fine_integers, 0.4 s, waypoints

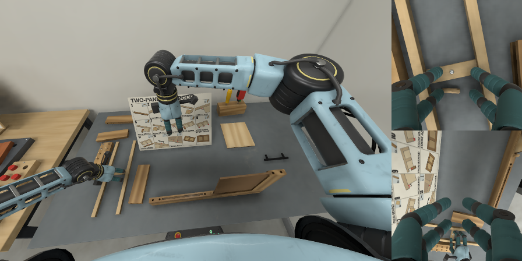R 451 42 293, 0 0 -100, -99 -17 0, 15, tips 19 -15 131, 19 16 131, -19 16 131, -19 -15 131. L 404 361 24, 28 -5 -96, -23 -97 -2, 38, tips 19 27 131, 19 -28 132, -19 -28 131, -19 27 131. Base. Camera 129 -6 668, 62 -7 -78, -10 -99 0
45106,4220,29261,24041,-20216,43,1467,1859,-1537,13128,1857,1550,13119,-1857,1557,13135,-1857,-1543,13126,40404,36085,2374,30746,-3557,4432,3828,1864,2694,13129,1857,-2755,13164,-1857,-2752,13133,-1857,2695,13066,0,0,0

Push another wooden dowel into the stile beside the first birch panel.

45077,4190,29271,23887,-20398,66,1466,1859,-1557,13134,1857,1538,13140,-1857,1590,13145,-1857,-1555,13164,40425,36283,1974,30744,-3540,4450,3759,1864,2741,13108,1857,-2759,13101,-1857,-2735,13175,-1857,2655,13074,11,19,0
